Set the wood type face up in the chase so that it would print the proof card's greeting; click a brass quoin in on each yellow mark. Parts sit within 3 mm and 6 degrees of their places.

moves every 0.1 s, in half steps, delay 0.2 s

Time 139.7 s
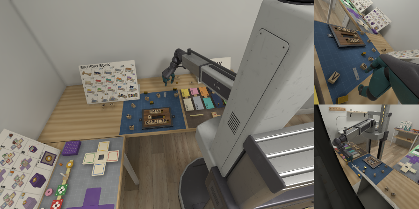C546 R503686490498600501412499452020t515520622i516574623m506536586r492531578l482532570e533633481

R560518608506550500500
R555524602508548501500
R548526587506540500500
R536522566504530499500
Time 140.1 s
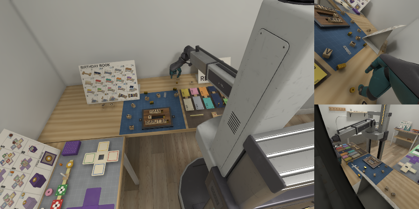C546 R517690515499600505401500488020t515520622i516574623m506536586r492531578l482532570e549635494

R521518541505518498500
R510512520504510499500
R504506508
hold
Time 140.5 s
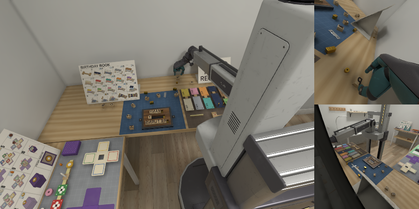C546 R524694527500600508400500509020t515520622i516574623m506536586r492531578l482532570e556640500

hold
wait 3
R500502500
hold
R500500500
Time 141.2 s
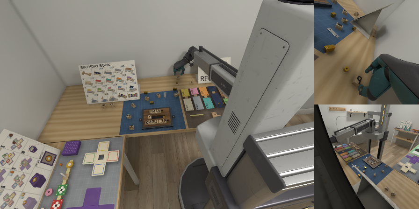C546 R524695528500600509400500509020t515520622i516574623m506536586r492531578l482532570e556640500

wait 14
R500506500
R501512498
R501518498499502497500
R500522500t500501500i500492499
